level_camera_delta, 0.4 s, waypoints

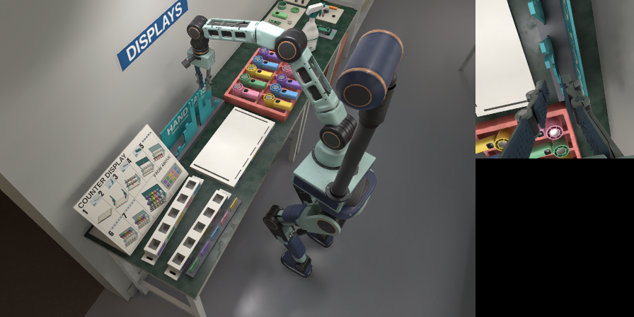R -145 1042 1138, 0 100 1, -89 0 46, 22. Base. Camera 1266, 0 81 59, 100 0 0

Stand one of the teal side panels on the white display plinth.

R500613502500501500500 B500500500
